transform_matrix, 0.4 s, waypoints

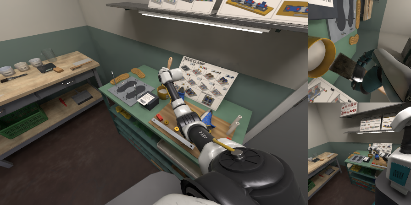R 681 -511 179, 46 -67 -58, 82 57 0, 45, tips 14 16 124, 23 76 125, 6 77 125, -10 43 56, -22 42 51. Base. Head -30 45. Camera 66 -46 670, 61 -35 -71, -50 -87 0
matrix: -0.334 0.823 0.460 0.681 0.477 0.568 -0.671 -0.511 -0.813 -0.005 -0.582 0.179; gripper: 0.045; thumb: 0.014 0.016 0.124; index: 0.023 0.076 0.125; middle: 0.006 0.077 0.125; ring: -0.010 0.043 0.056; little: -0.022 0.042 0.051
base: 0.000 0.000 0.000
head: -0.524 0.785

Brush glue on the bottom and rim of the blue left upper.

matrix: -0.315 0.823 0.472 0.680 0.467 0.568 -0.678 -0.506 -0.826 0.007 -0.563 0.131; gripper: 0.030; thumb: 0.016 0.046 0.116; index: 0.022 0.059 0.122; middle: 0.005 0.062 0.121; little: -0.021 0.042 0.051
head: -0.522 0.784
